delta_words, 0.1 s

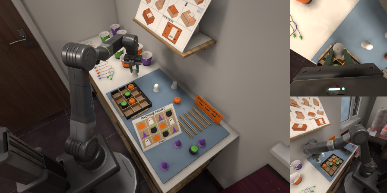R -104 731 822, 0 100 0, 98 0 -18, 32. Base. Camera 883, -3 78 63, 100 4 0

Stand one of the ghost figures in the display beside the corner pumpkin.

R left 3 up 3 near 12 ccw 9 close 5
